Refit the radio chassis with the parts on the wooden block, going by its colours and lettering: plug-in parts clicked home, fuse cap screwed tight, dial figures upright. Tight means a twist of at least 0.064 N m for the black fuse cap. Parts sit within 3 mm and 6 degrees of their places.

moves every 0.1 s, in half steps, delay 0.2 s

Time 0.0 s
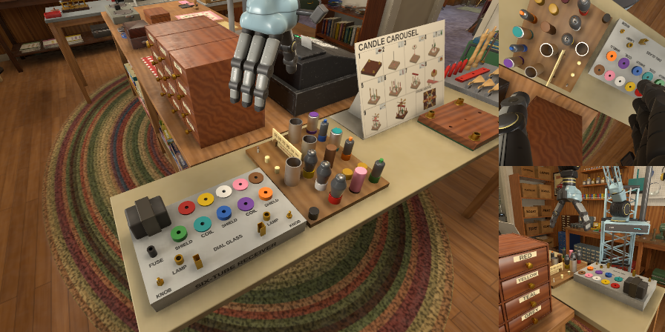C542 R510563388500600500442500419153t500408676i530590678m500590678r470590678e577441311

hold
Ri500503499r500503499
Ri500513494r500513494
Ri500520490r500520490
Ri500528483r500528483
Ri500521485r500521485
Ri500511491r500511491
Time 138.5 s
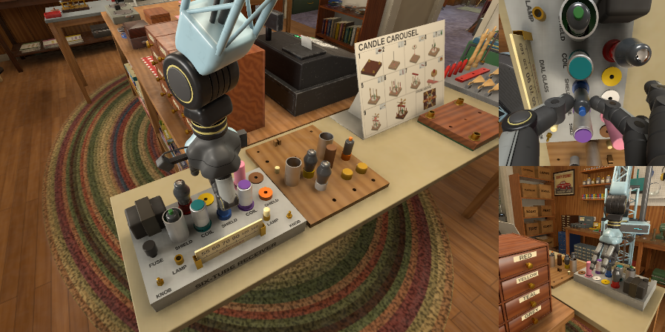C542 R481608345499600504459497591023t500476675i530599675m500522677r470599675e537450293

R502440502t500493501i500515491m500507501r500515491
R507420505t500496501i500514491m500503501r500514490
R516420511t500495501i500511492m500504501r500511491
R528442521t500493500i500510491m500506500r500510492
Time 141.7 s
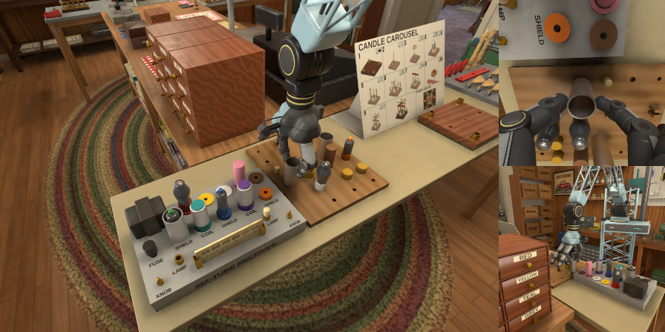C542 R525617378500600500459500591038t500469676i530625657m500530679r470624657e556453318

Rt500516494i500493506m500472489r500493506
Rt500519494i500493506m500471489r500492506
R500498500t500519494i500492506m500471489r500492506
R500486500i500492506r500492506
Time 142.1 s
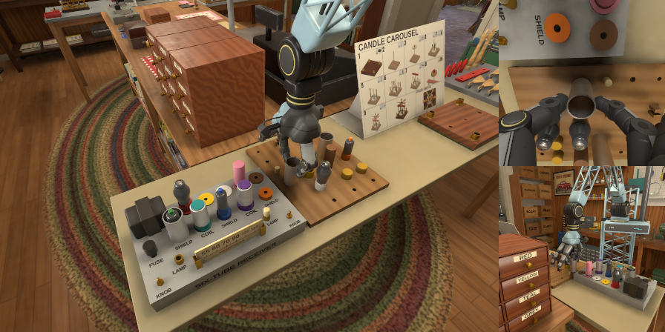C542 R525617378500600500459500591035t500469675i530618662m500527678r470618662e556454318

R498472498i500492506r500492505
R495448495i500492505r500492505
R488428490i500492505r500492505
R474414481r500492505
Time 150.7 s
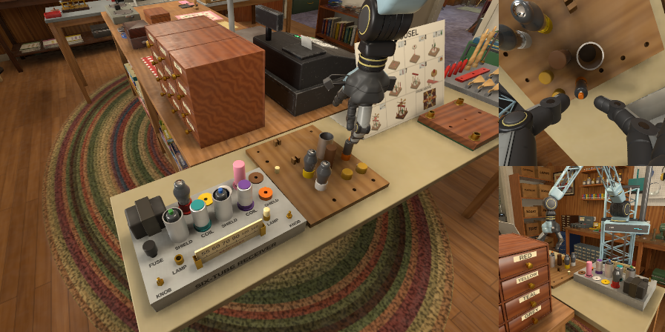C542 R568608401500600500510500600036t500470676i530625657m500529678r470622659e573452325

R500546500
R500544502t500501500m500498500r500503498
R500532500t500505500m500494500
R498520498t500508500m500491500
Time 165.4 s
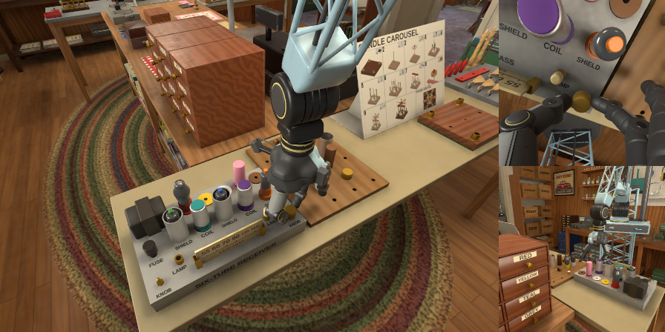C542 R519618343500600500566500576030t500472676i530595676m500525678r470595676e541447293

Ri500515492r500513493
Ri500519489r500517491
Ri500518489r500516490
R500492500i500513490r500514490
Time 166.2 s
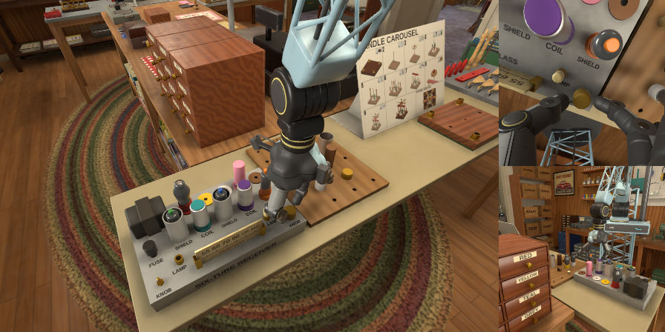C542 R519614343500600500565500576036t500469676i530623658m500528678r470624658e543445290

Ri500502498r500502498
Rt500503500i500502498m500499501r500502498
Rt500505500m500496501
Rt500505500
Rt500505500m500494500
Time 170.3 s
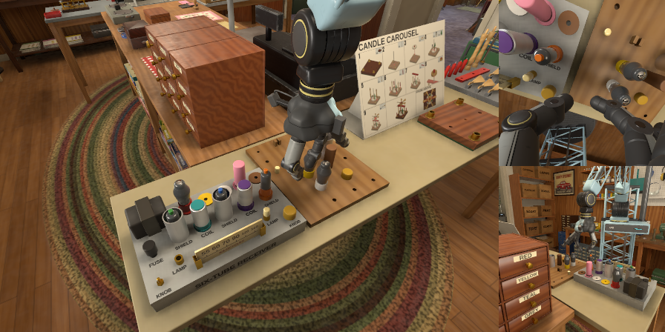C542 R532602367500600500570500571035t500470676i530625657m500528678r470622659e551443295

R556502601500508500500m500507500
R554504602500508500500
R554506600502508500500r500503497
R553510598502508500500
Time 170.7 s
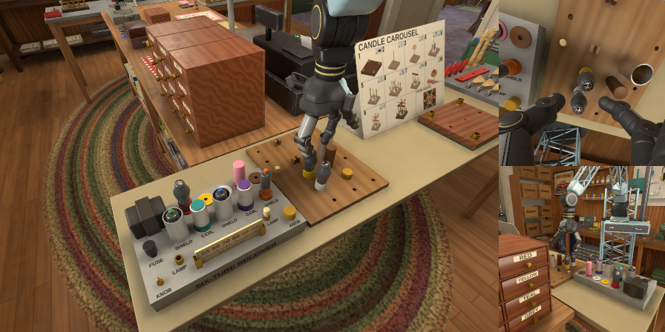C542 R541603385500600499574501567052t500461676i530625657m500537678r470622659e553448308

R547516587502506500500r500503497
R538522570502506500500
R522528543
R510526519
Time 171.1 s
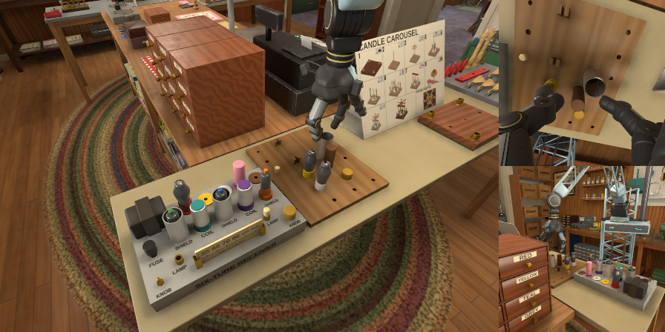C542 R552606404500600499577500563053t500461676i530625657m500537678r470621660e555456320

R503516504r500503497
hold
R500500500
Rr500503497
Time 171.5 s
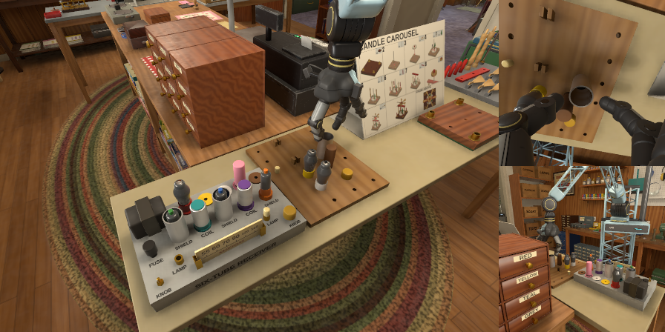C542 R552609405500600500577500563053t500461676i530625657m500537678r470620661e555459323

hold
R500506500
R498516500r500503497
R498528500
R498532500r500503497
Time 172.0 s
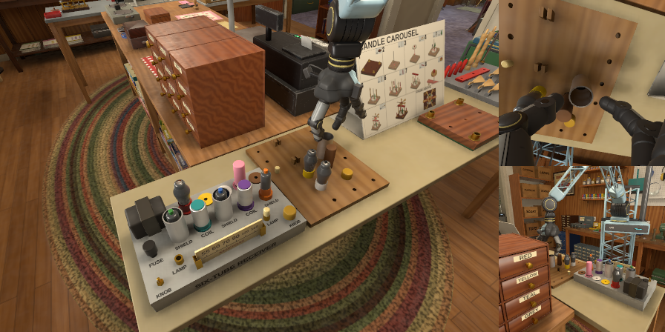C542 R552610405500600500577500563053t500461676i530625657m500537678r470619662e555459324

R500528500t500504500m500497500r500507494
R500520500t500508500m500493500
R500510500t500511500m500490500
Rt500503500m500493500
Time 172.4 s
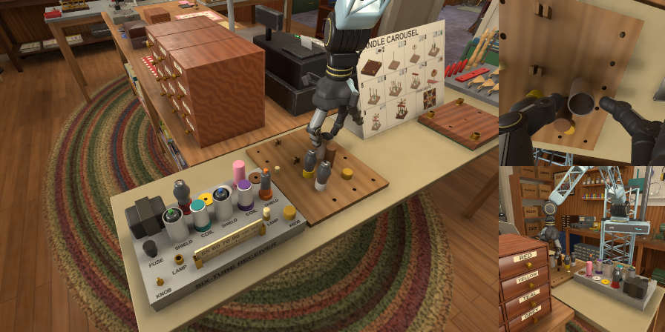C542 R552616405500600500577500563051t500462676i530625657m500536678r470620661e554462327

Rt500506498i500498502m500492498r500499500
Rt500512496i500493506m500483494r500496503
Rt500519493i500493506m500473490r500493506
Rt500519494i500492506m500473490r500493505
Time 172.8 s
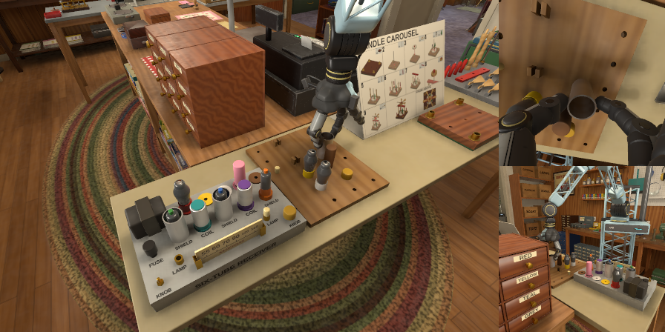C542 R552617405500600500577500563037t500469676i530623659m500529677r470620661e554462327

Rt500519494i500492506m500472490r500494504
R500498500i500492506r500495503
R500486500i500492505r500499501
R500470500i500492505
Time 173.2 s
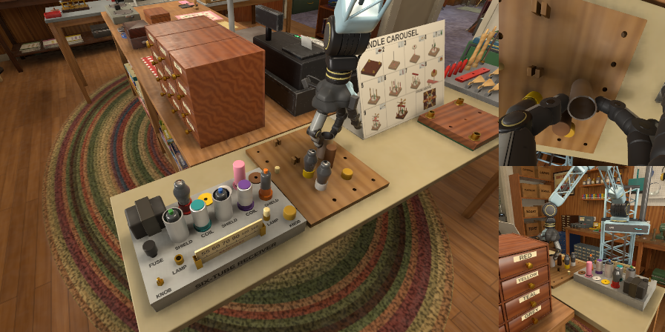C542 R552617405500600500577500563035t500470675i530614665m500528677r470608670e554462327

R497440496i500492505r500503498
R495418493500498500500i500492505
R487404486500494500500i500492504
R477406478500490500500
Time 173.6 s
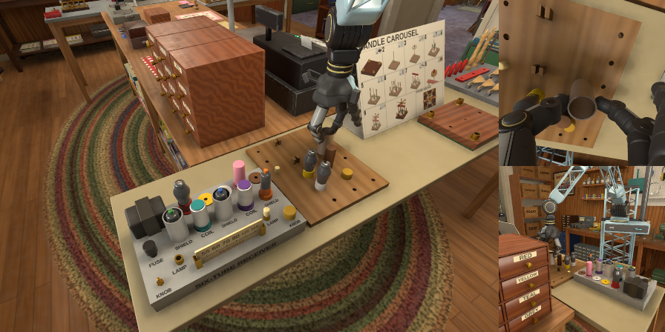C542 R552606405500600500577500564035t500470675i530603673m500528677r470606671e555457321

R465430466498484500500
R454454454498480500500i500496501
R442472442498474500500
R428476430500470500500
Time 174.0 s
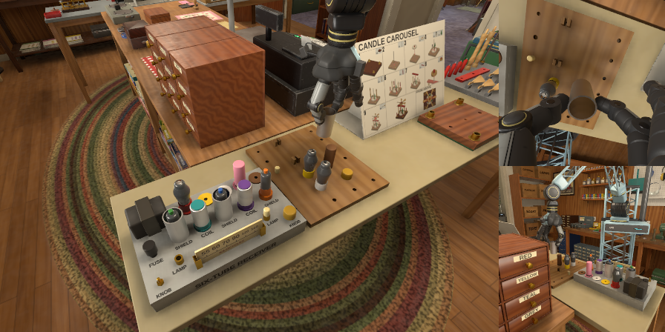C542 R546592400500600500572500570035t500470675i530597675m500528677r470605672e557448310

R422478423500466498500
R420478422500466500500
R420478422500466500500
R420478422500466500500
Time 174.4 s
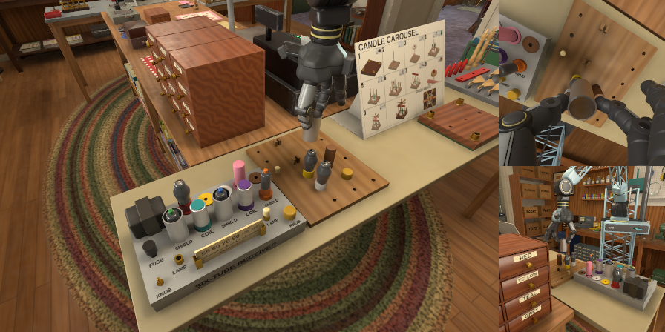C542 R532587386500600501555499584035t500470675i530594676m500528677r470605672e556442299

R420482422500466500500
R422486423498466500500
R432494432498470500500
R444504443500476500500
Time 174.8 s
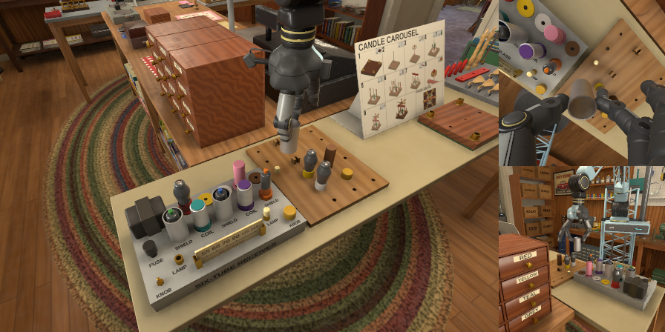C542 R516583370500600501533499594035t500470675i530594676m500528677r470605672e556438290

R465514466500486500500
R483516485498494500500
R496512499498498500500
hold
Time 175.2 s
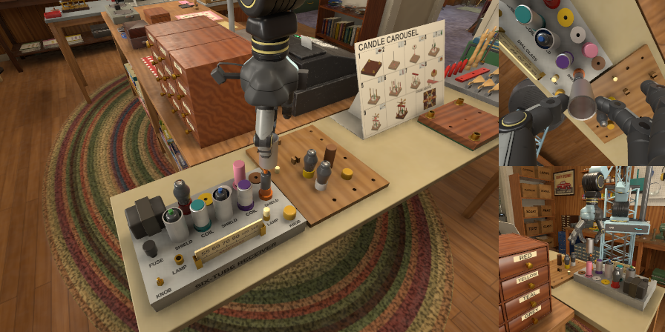C542 R506585359500600501519499598035t500470675i530594676m500528677r470605672e553438287

hold
hold
R500500500
R500500498
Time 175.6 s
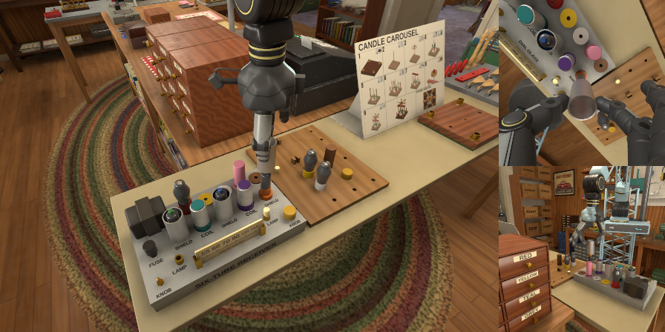C542 R506585360500600501519500598035t500470675i530594676m500528677r470605672e553438288

hold
R498514498
R500536498502500500500
R500558500
R500568500
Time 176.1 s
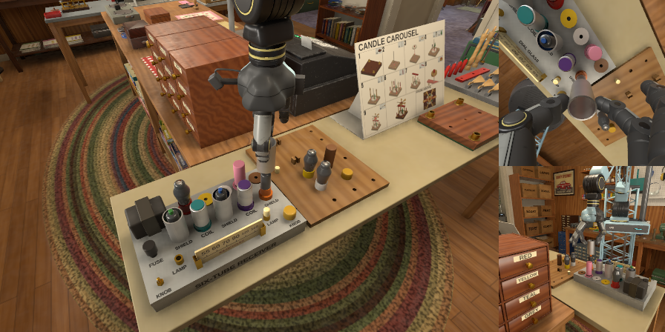C542 R506587359500600501519499598035t500470675i530594676m500528677r470605672e551440288

R500566500
R500560500
R500546498
R500532500
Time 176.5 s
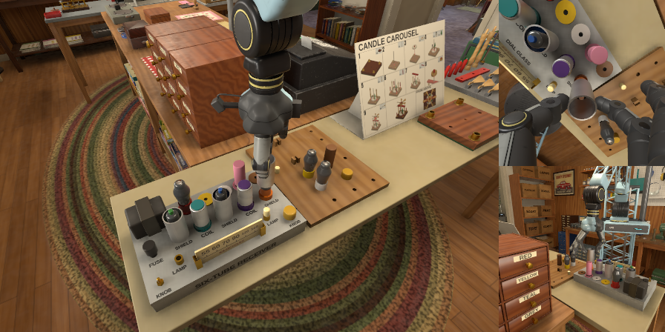C542 R506602359500600501519499598035t500470675i530594676m500528677r470605672e545445294

R500522500
R500516500
R502514500
R502512500
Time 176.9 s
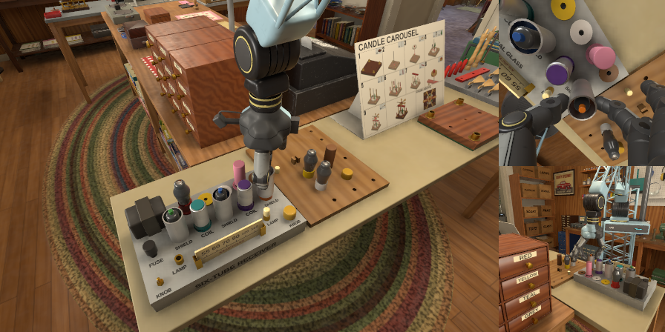C542 R506607359500600501519499598035t500470675i530594676m500528677r470605672e543448297

R500512500
R500510500
R500506500
hold
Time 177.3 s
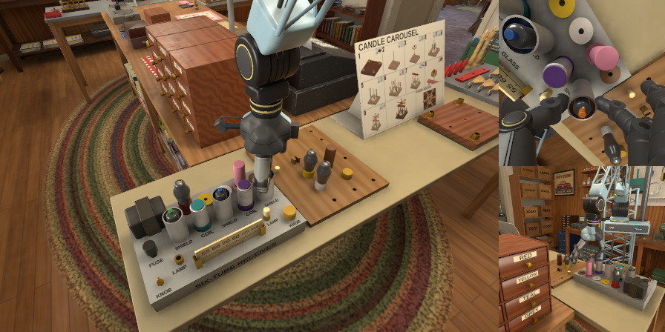C542 R506610359500600501519499598035t500470675i530594676m500528677r470605672e542449298

hold
R500500500
hold
hold
hold
R500500500
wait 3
Rt500513496m500480493r500502499
R500502500t500504499m500494499r500501500
Rt500499500m500500501
Rm500501500
Rt500499500
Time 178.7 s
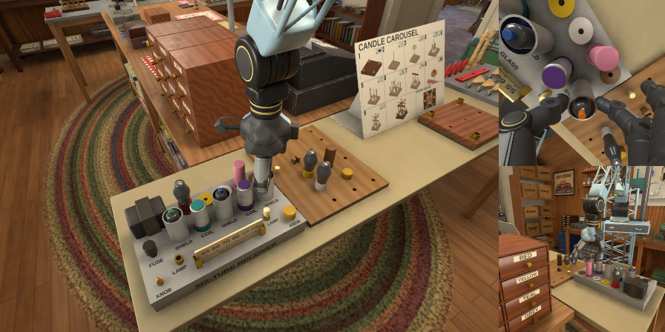C542 R506610359500600501519499598037t500469675i530594676m500530678r470606672e542449298

Rt500499500m500500499
Rt500496500i500502499m500502500r500502499
Rt500496500m500503500
hold
Ri500512494r500508494
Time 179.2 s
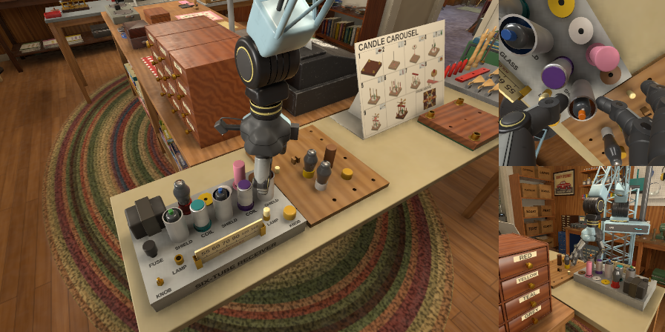C542 R506610359500600501519499598044t500465675i530595675m500533678r470606671e542449298

Rt500498500i500519489m500502500r500513491
R500498500t500497500i500517490m500503500r500513490
R500492500i500516489r500511491
R500482500i500512491r500507494
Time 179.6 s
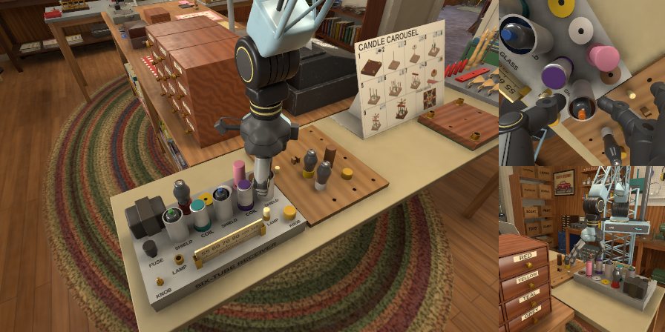C542 R506610359500600501519499598048t500463675i530611667m500535678r470617664e542449298

R500466500i500508494m500501500
R502442502i500505496r500502498
R507424505t500501501m500499501r500502499
R516424511t500504501m500496501
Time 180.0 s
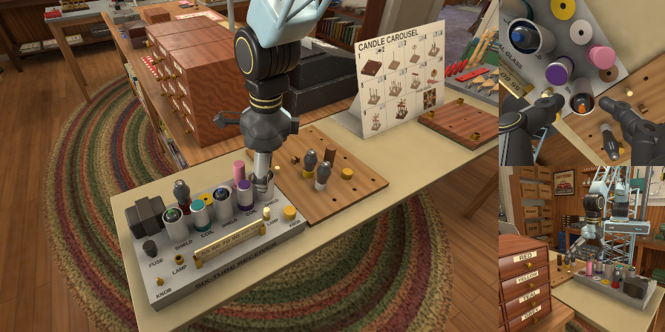C542 R506603359500600501519499598051t500462675i530623658m500536678r470623658e545446295

R524442518498502500500
R539472531498504498500t500505500m500494500
R553500543498504498500t500503499m500495499
R569522552500506500500t500510498i500495504m500485496r500498502
